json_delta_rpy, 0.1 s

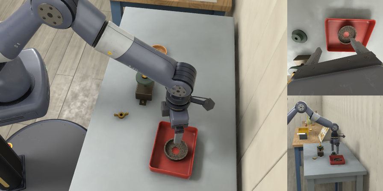R 550 -290 87, 0 -1 -100, -18 -98 0, 98. Camera 339 -721 904, 15 56 -81, 96 -26 -1

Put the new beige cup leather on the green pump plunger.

{"arm": {"position": {"x": 4.1, "y": 24.2, "z": 1.7}}}
